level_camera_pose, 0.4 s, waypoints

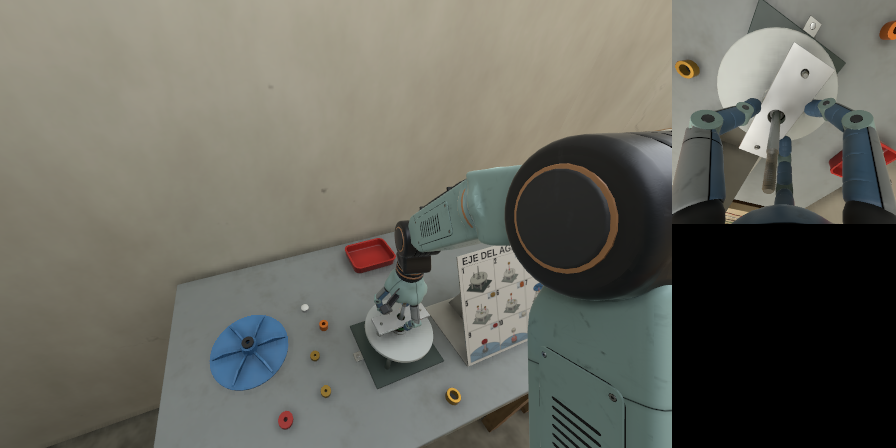R 161 587 393, 1 100 1, -35 0 94, 53, tips 0 -37 148, 30 17 146, -28 17 145. Base. Camera 721, 0 61 79, 100 0 0
R540647348501600501465500594053t500500500i500500500m500500500 B500500500

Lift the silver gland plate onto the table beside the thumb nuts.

R540642348501600501465500594039t500518495i499492500m501493501
